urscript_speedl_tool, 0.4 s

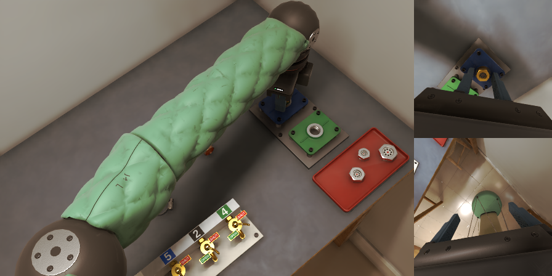R 356 474 13, 0 100 0, 100 0 5, 110. L 88 757 491, 0 100 0, 37 0 93, 40. Camera 810, -9 88 47, 100 10 0

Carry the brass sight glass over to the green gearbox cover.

speedl(in_tool([0.000, 0.000, 0.000, 0.00, 0.00, 0.00]), a=5) # right
rq_move(0) # right
speedl(in_tool([0.000, 0.001, -0.001, 0.00, -0.01, 2.08]), a=5) # left
rq_move(162) # left
